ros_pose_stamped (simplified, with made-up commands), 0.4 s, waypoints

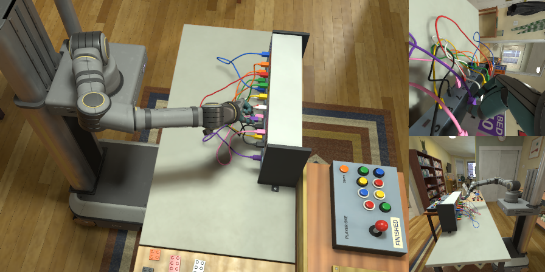R 558 -89 178, 68 0 -73, 0 100 0, 4, tips 13 27 104, 13 50 105, 6 38 53. Base. Camera 491 -824 1262, -6 51 -86, 99 12 0
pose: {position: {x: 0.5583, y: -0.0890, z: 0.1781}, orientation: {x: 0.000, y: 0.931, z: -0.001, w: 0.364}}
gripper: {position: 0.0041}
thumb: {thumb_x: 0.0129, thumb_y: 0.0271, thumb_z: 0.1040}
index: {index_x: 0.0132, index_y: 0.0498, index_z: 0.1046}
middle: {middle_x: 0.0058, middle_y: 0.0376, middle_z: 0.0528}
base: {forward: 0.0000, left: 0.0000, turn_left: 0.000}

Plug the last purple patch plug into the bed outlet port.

pose: {position: {x: 0.5712, y: -0.0894, z: 0.1789}, orientation: {x: 0.000, y: 0.931, z: -0.001, w: 0.364}}
gripper: {position: 0.0000}
thumb: {thumb_x: 0.0149, thumb_y: 0.0371, thumb_z: 0.1010}
index: {index_x: 0.0142, index_y: 0.0418, index_z: 0.1026}
middle: {middle_x: 0.0058, middle_y: 0.0377, middle_z: 0.0527}
